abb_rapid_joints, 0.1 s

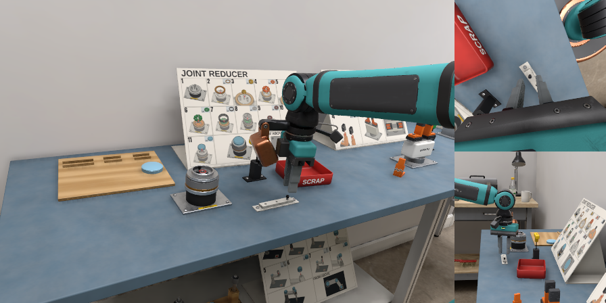R joints 7 -25 128 0 78 -74, 389 -41 902, 0 0 -100, -92 40 0, 24. Camera -116 491 1258, 77 -52 -37, -53 -84 8
MoveAbsJ [7.2,-25.5,127.6,0.1,78.0,-74.0], vmax, fine, tool0;
g_MoveTo 24.3;

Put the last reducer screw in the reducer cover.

MoveAbsJ [7.3,-25.2,128.8,0.1,76.6,-74.0], vmax, fine, tool0;
